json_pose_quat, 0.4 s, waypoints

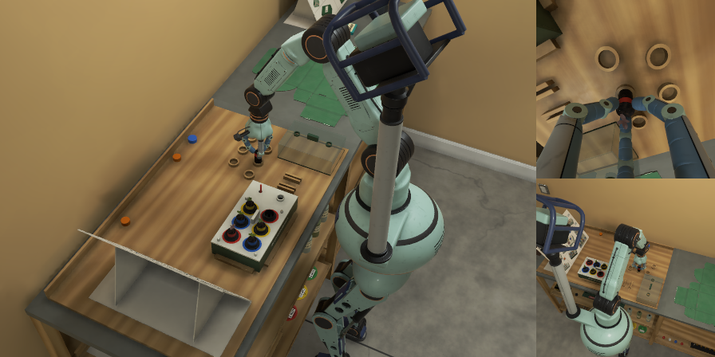R 430 -60 931, 1 0 -100, 59 -80 0, 21, tips 0 -19 146, 16 9 146, -16 9 146. Base. Camera -213 1238 2313, 29 -63 -72, -90 -44 2
{"arm": {"position": [0.430, -0.060, 0.931], "rotation": [0.001, 0.950, 0.313, 0.004], "gripper": 0.021, "thumb": [0.000, -0.019, 0.146], "index": [0.016, 0.009, 0.146], "middle": [-0.016, 0.009, 0.146]}, "base": [0.000, 0.000, 0.000]}

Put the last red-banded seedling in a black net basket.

{"arm": {"position": [0.429, -0.058, 0.958], "gripper": 0.006, "thumb": [0.000, -0.010, 0.142], "index": [0.004, 0.003, 0.140], "middle": [-0.003, 0.002, 0.140]}}
